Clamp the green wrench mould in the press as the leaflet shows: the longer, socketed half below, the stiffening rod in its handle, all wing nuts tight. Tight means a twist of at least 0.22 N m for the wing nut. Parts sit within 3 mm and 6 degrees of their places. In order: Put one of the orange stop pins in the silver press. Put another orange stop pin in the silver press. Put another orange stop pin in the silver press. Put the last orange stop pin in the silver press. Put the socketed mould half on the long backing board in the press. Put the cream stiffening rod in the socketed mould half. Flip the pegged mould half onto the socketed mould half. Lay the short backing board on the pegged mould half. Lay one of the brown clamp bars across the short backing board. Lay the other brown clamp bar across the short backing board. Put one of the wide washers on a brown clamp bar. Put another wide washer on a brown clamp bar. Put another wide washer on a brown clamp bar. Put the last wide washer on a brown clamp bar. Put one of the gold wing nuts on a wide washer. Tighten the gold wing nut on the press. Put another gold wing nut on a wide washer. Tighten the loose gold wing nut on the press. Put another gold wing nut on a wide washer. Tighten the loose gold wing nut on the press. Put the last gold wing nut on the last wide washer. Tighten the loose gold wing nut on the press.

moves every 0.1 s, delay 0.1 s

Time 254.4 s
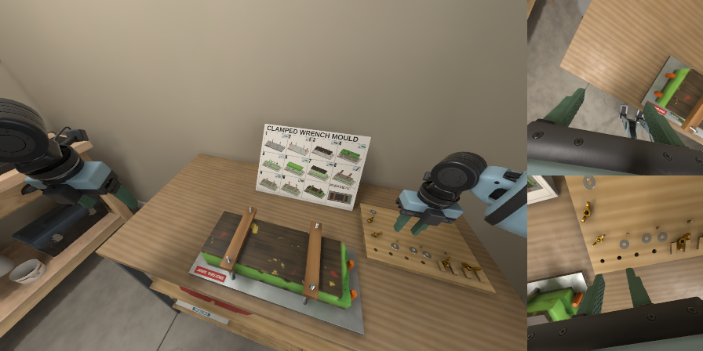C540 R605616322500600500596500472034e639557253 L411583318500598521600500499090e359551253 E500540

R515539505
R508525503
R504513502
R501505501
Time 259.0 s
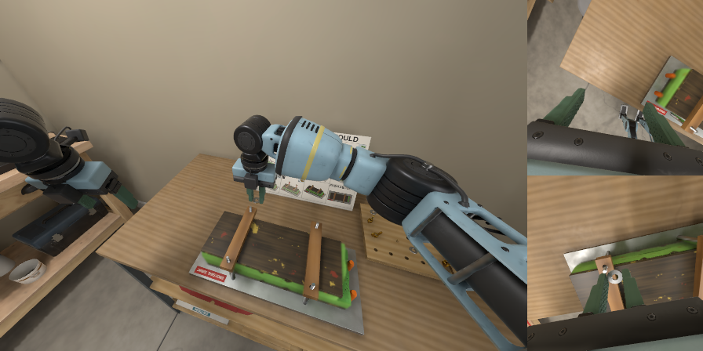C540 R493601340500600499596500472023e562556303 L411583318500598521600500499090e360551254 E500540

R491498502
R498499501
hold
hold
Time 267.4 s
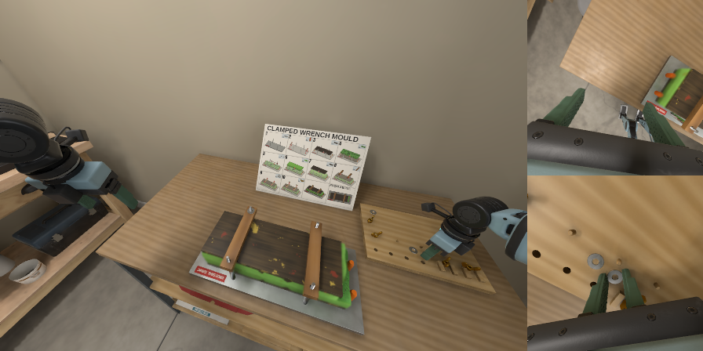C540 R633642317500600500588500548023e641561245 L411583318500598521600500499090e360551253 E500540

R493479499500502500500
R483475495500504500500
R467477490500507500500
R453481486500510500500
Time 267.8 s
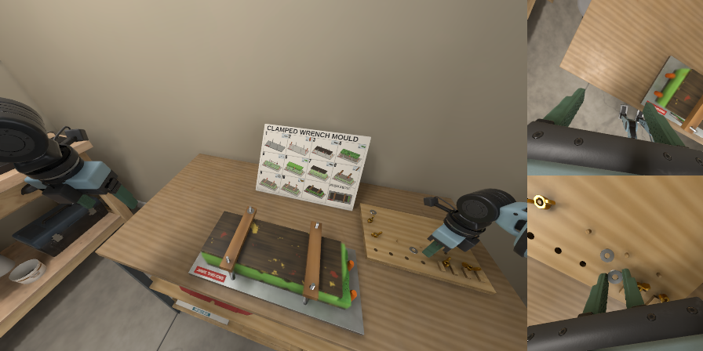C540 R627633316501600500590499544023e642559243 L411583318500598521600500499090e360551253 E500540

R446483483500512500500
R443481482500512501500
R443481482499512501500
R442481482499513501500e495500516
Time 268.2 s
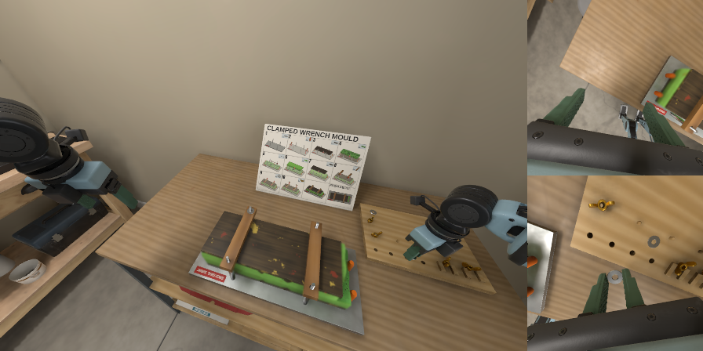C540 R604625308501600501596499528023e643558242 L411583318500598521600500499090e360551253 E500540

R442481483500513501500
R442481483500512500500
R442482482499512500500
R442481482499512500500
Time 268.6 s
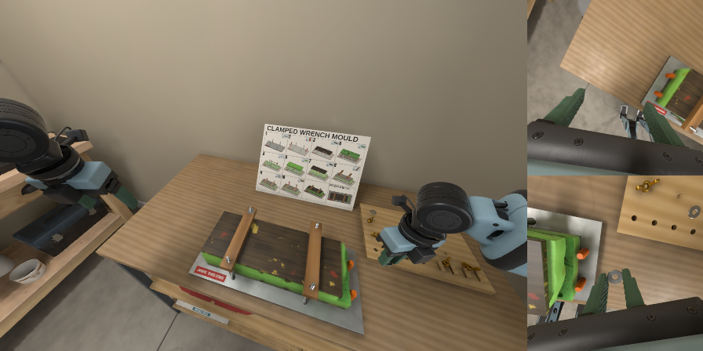C540 R575616300501600500600499507023e637560255 L411583318500598521600500499090e360551254 E500540

R442481483500513501500e475504543
R442482482500513501500e469502546
R443482482499512500500
R444481483499512500500
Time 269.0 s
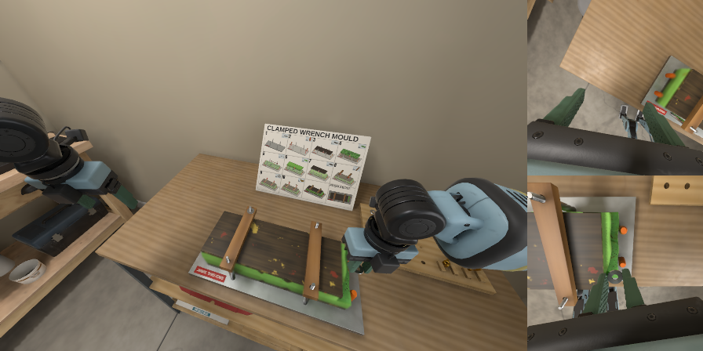C540 R552609293500600500600500490023e628561270 L411583318500598521600500499090e360551253 E500540

R448483484500512500500
R455486486500510500500
R468489490500507501500e467494523
R481494494500505501500e482489513
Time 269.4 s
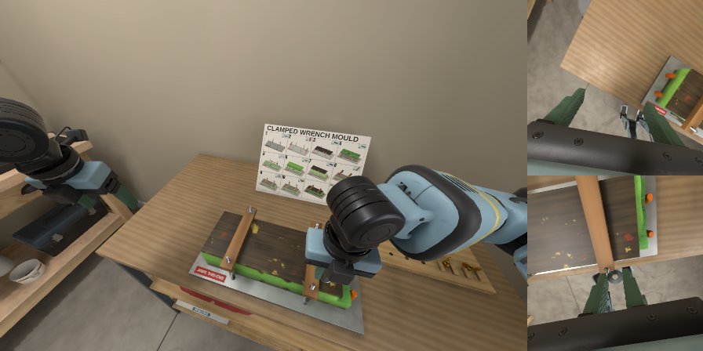C540 R531602286501600500597499475023e608562289 L411583318500598521600500499090e360551253 E500540

R491498497e492491505
hold
hold
hold
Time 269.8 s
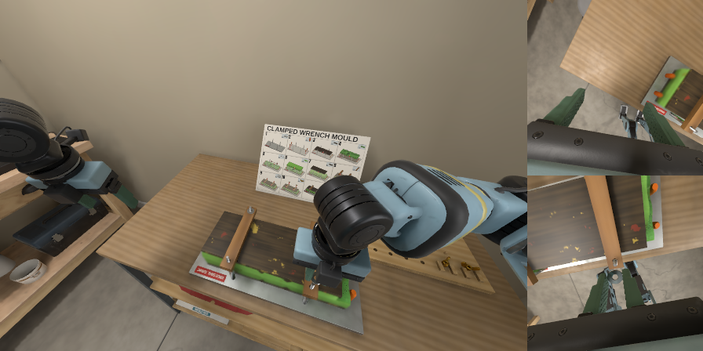C540 R527601285500600500596500472023e603559293 L411583318500598521600500499090e360551254 E500540

R501505501
R501511502
R501517502
R500519501
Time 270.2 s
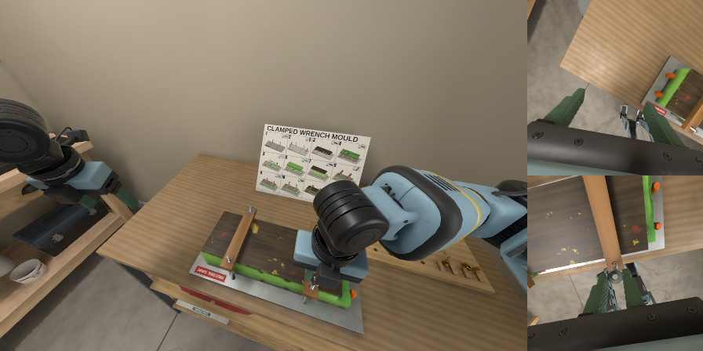C540 R528605286500600500596500472023e603562292 L411583318500598521600500499090e360551254 E500540

R500515500
R500509500
R500506500
R500505500
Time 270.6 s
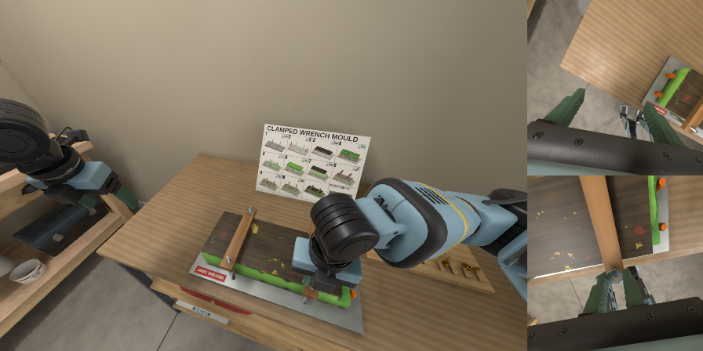C540 R528610286500600500596500472023e604564291 L411583318500598521600500499090e360551254 E500540

hold
hold
hold
R500504500
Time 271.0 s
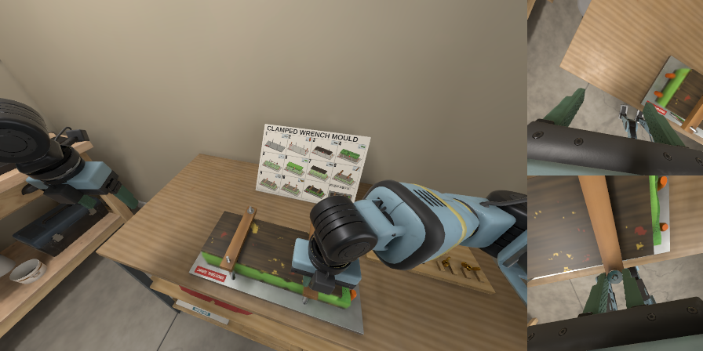C540 R528611286500600500596500472023e604565291 L411583318500598521600500499090e360551254 E500540

R500508500
R500510500
R500509500500500500511
hold
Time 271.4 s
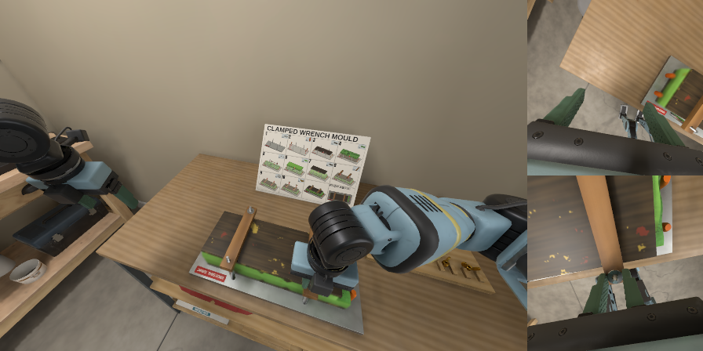C540 R528615286500600500596500472025e604567290 L411583318500598521600500499090e360551254 E500540

R500501500
hold
R500499500
R500494500
R500486500
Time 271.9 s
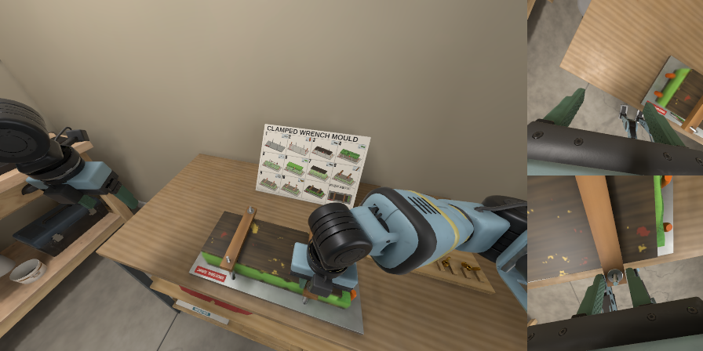C540 R528615286500600500596500472034e604567290 L411583318500598521600500499090e360551254 E500540

R500477500
R501472501
R507478503
R515489505
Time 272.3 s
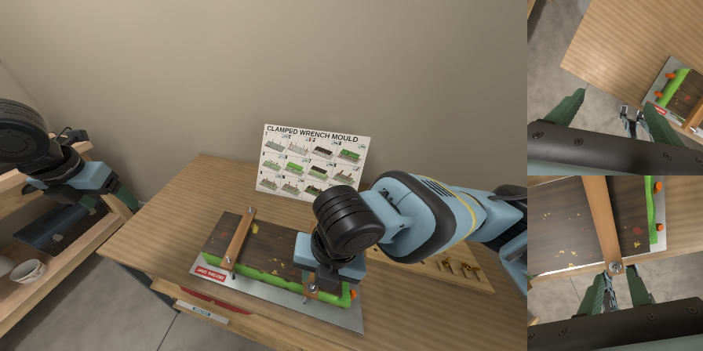C540 R529604287500600500596500472034e605561291 L411583318500598521600500499090e360551254 E500540

R527501510
R539510515
R548515518
R552516519
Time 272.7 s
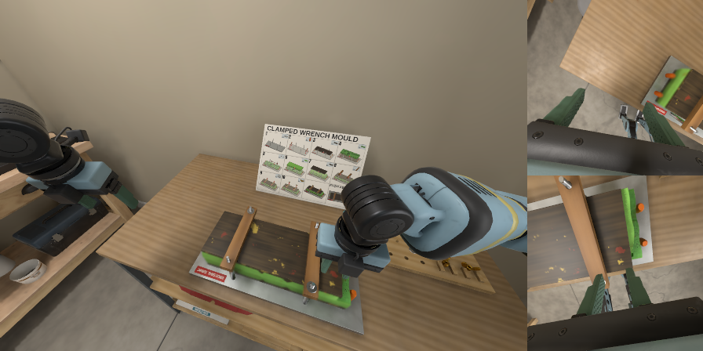C540 R542606292500600500596500472034e615561284 L411584318500598521600500499090e360551253 E500540

R553516519500500500500e538496458
R553517519e532494459
R554517520
R554516520
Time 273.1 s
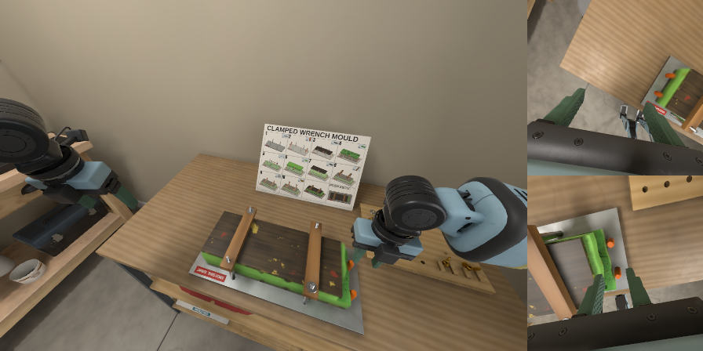C540 R566613300500600500596500472034e632560265 L411583318500598521600500499090e360552254 E500540

R554517520
R553517520
R553517520
R554517520
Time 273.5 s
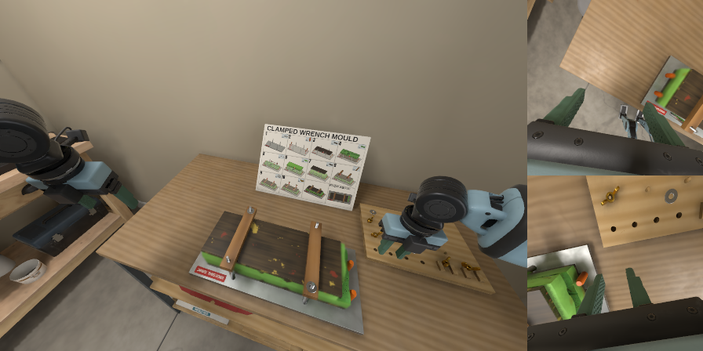C540 R590621309500600500596500472034e639559252 L411583318500598521600500499090e360551254 E500540

R554516520
R553516519
R547515518
R541513516e499500504
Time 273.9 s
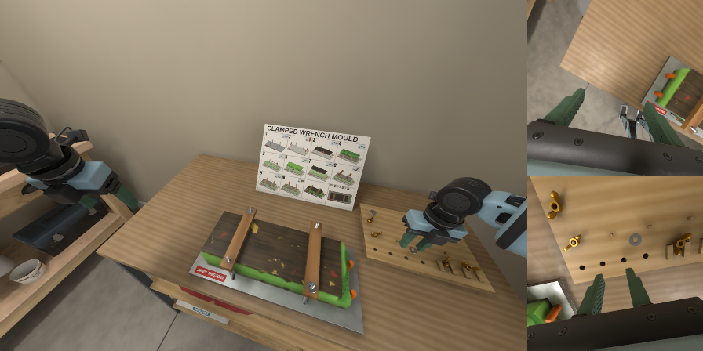C540 R613628317500600500596500472034e641559247 L411583318500598521600500499090e360551254 E500540

R529509511
R517505507
R507502503
hold
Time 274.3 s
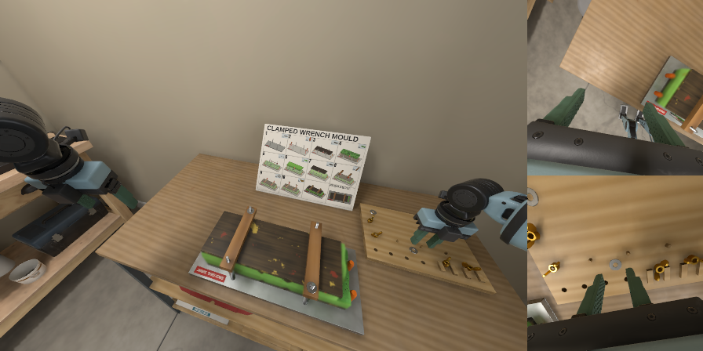C540 R625631321500600500596500472034e641559248 L411583318500598521600500499090e360551253 E500540

hold
hold
R500506500
R500513500
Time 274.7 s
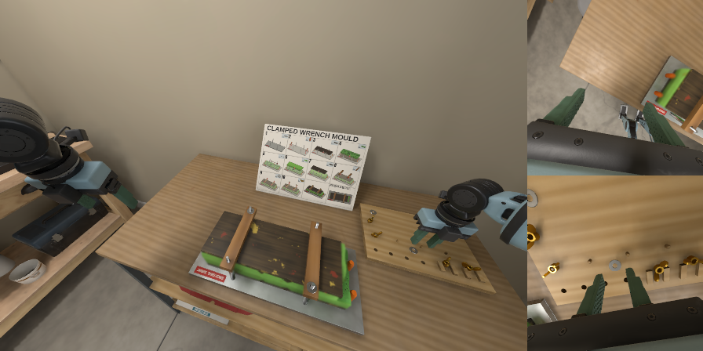C540 R625631321500600500596500472034e641559248 L411583318500598521600500499090e360551253 E500540

R499520500
R499523500
R500520500
R500514500
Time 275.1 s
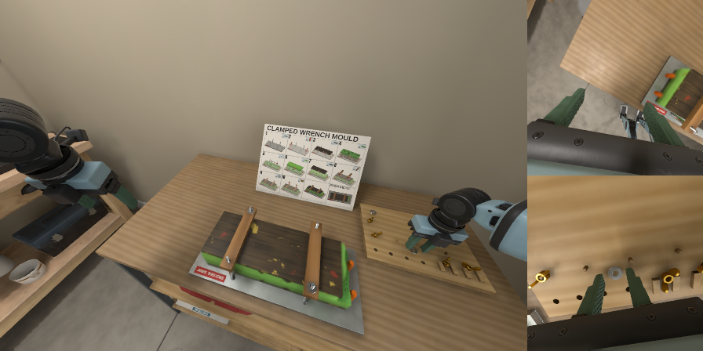C540 R625640321500600500596500472034e640562249 L411583318500598521600500499090e360551253 E500540

R500507500
hold
hold
R500503499499500500466
hold
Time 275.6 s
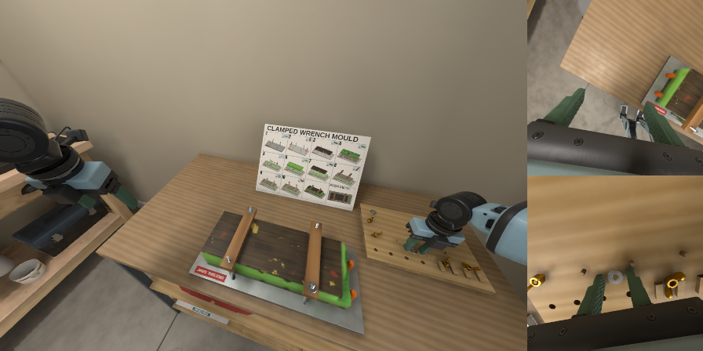C540 R625642321500600500596500472034e639563250 L411583318500598521600500499090e360551254 E500540

hold
hold
hold
hold
R501497500
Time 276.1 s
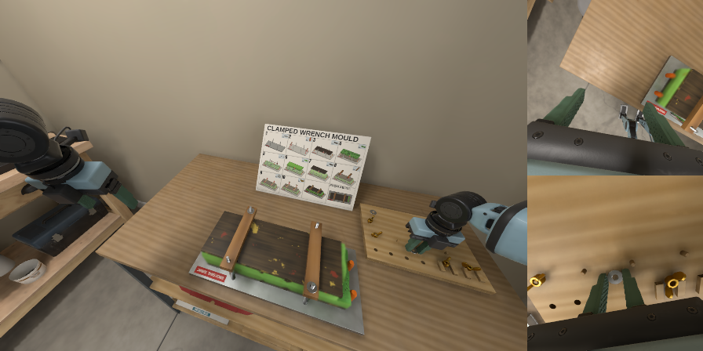C540 R625642321500600500596500472023e639563250 L411583318500598521600500499090e360551254 E500540

R500490500
R494480501
R486474500
R472475501
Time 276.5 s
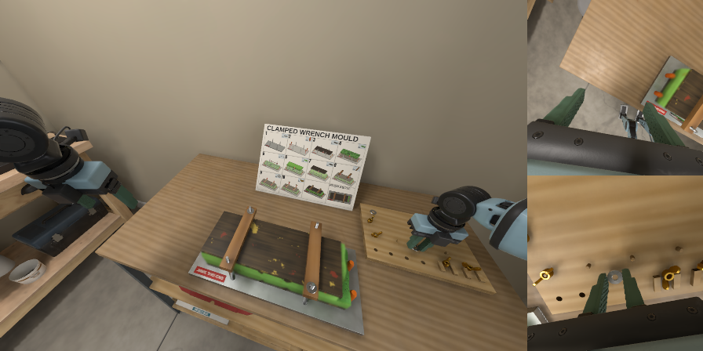C540 R623636321500600500596500472023e640562249 L411583318500598521600500499090e359551253 E500540

R458479502
R450479504e493497517
R447478504
R446477503
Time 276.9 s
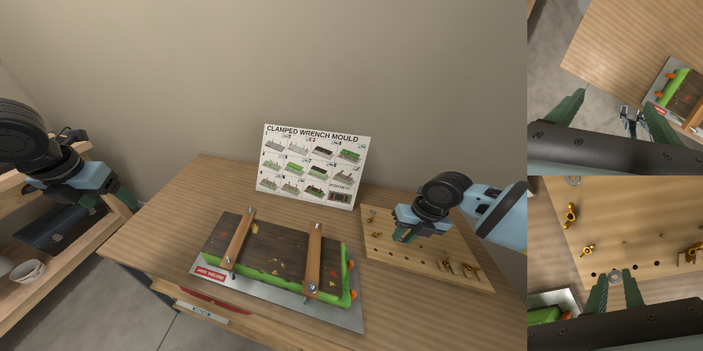C540 R604626323500600500596500472023e638561253 L411583318500598521600500499090e360552254 E500540

R447479502
R447478503
R446478503e480497531
R447478503
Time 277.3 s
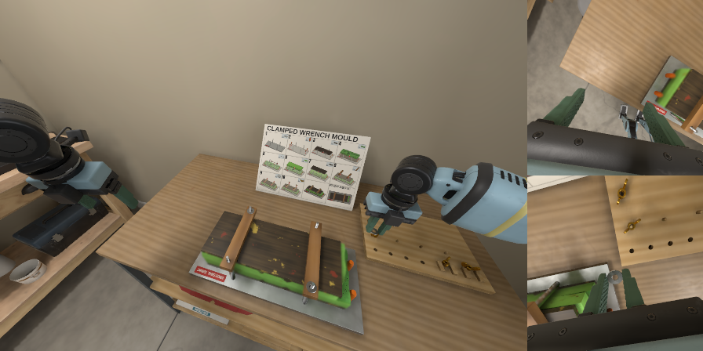C540 R580617324500600499596500472023e632561265 L411583318500598521600500499090e360551254 E500540

R446477503
R446478502500500500500
R448478503
R453480503e469492529
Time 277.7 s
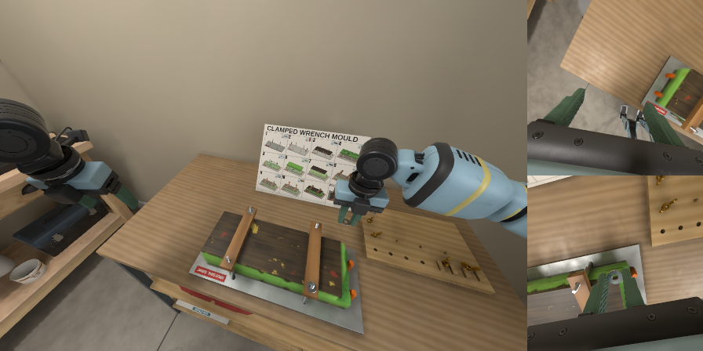C540 R557607325500600500596500472023e621560279 L411583318500598521600500499090e360551254 E500540

R460483502
R471489501
R483493501
R493497501
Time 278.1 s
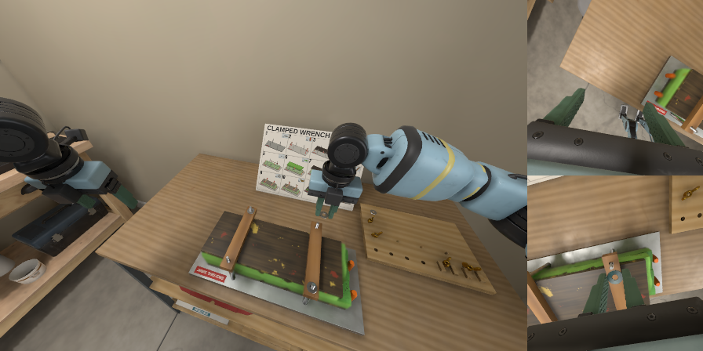C540 R541600326500600499596500472023e609556289 L411583318500598521600500499090e360551253 E500540

hold
R500500500
hold
R500501500
R500506500
R500513500
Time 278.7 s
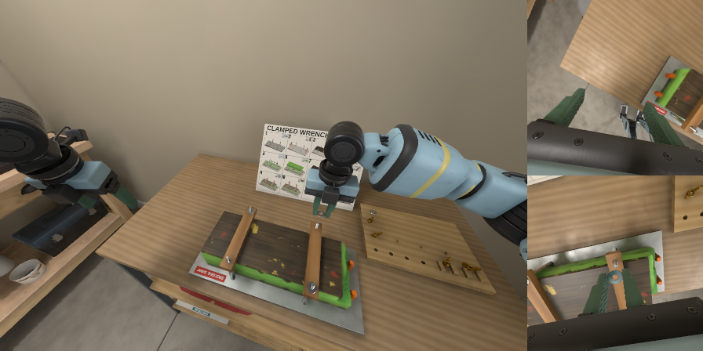C540 R540600326500600500596500472023e607556290 L411583318500598521600500499090e360551253 E500540

R500519499
R500521499
R500517499
R500510500
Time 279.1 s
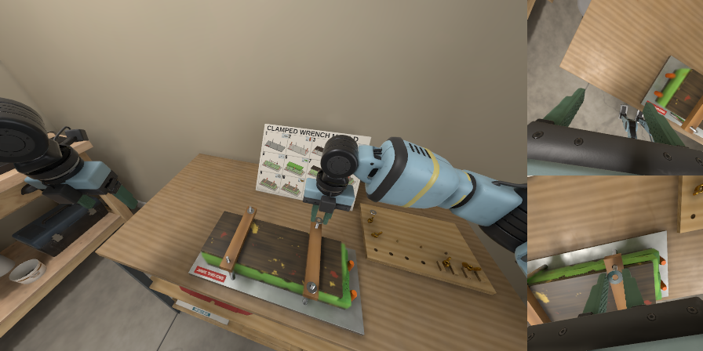C540 R540608326500600499596500472023e607560290 L411583318500598521600500499090e360551253 E500540

R500506500
R499505500
R500503500
hold
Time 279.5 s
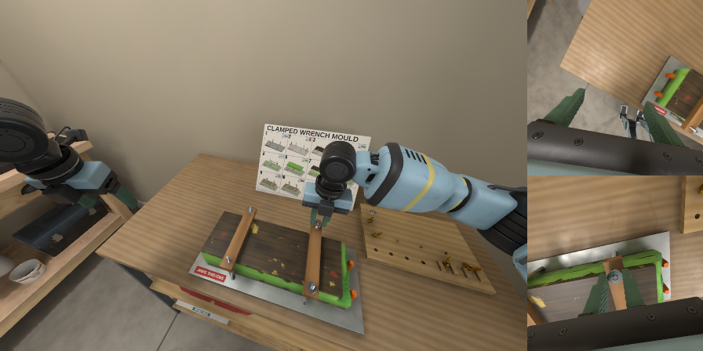C540 R540611326500600500596500472023e607562289 L411583318500598521600500499090e360551253 E500540

hold
hold
R500504500
R500508500
R500510500
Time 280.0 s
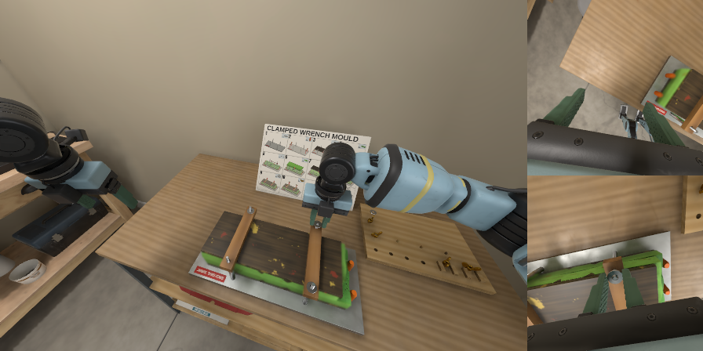C540 R540612326500600499596500472023e607563289 L411583318500598521600500499090e360551253 E500540

R500509500500500500511
R500505499
hold
R500500500
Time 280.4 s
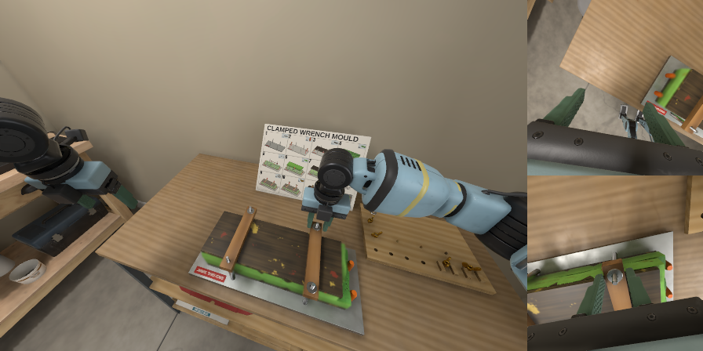C540 R540615325500600499596500472034e607564289 L411583318500598521600500499090e360551253 E500540

R500499501
R500493501
R500486500e500490501
R500477500e500485502
R501471501
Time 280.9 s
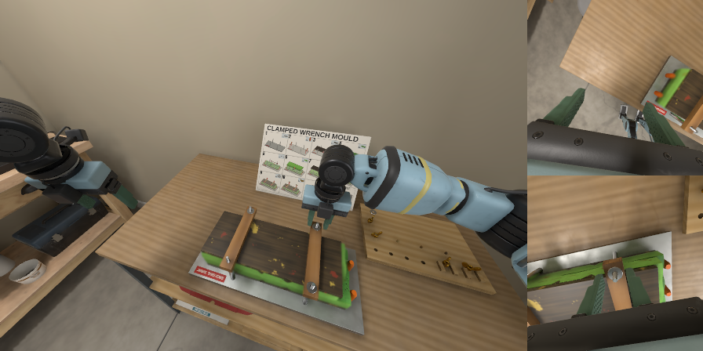C540 R540612326500600499596500472034e607562289 L411583318500598521600500499090e360551253 E500540

R507479503
R515490507
R527505513
R537515519
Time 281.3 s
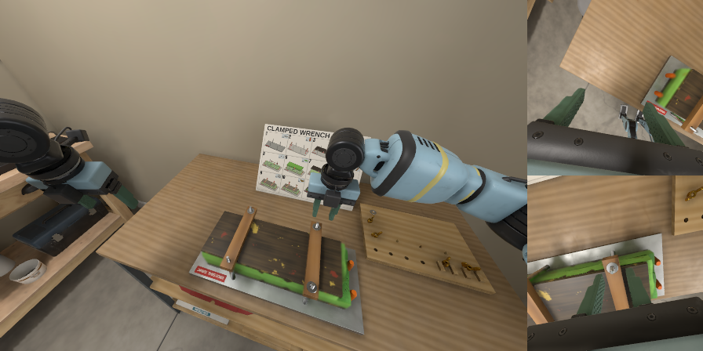C540 R543603327500600499596500472034e609558289 L411583318500598521600500499090e360551254 E500540

R545520523
R550521525
R551522526
R551522526e511502490
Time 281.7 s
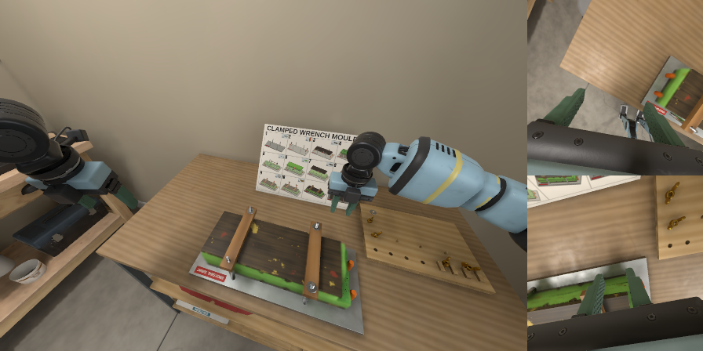C540 R562611337500600499596500472034e616561283 L411583318500598521600500499090e360551253 E500540

R551522525501500499500
R551522526
R551522526
R550522526
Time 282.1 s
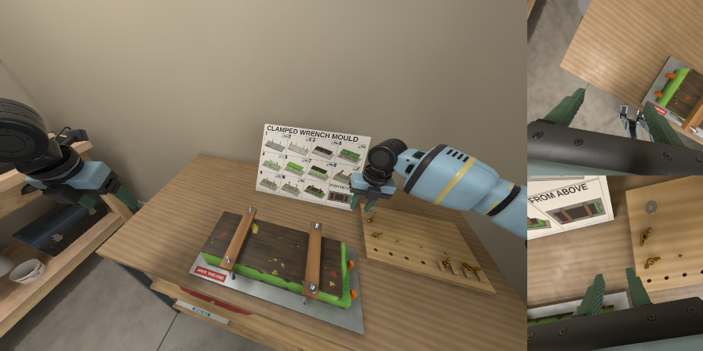C540 R585621348500600499596500472034e620562280 L411583318500598521600500499090e360551253 E500540

R546520524
R539517521
R528512515
R516507509
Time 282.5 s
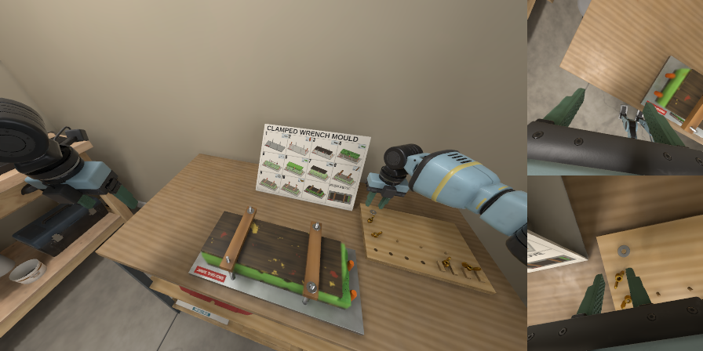C540 R605629358500600499596500472034e616565282 L411583318500598521600500499090e359551253 E500540

R507503504
hold
hold
hold
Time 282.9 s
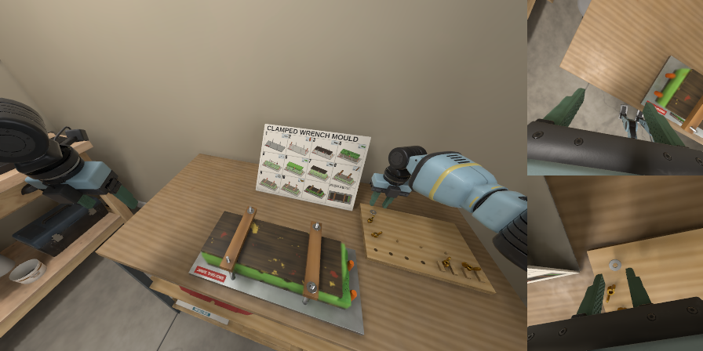C540 R610631360500600500596500472034e614566284 L411583318500598521600500499090e360551253 E500540

R500500501
R500501501
R500506500
R500512500
R500519500
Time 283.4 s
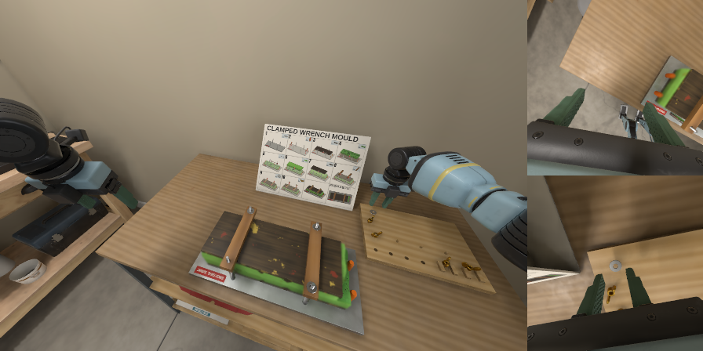C540 R610632360500600500596500472034e613567284 L411583318500598521600500499090e360551253 E500540

R500522500e494506503
R500520500500499500500
R500513501
R500508500
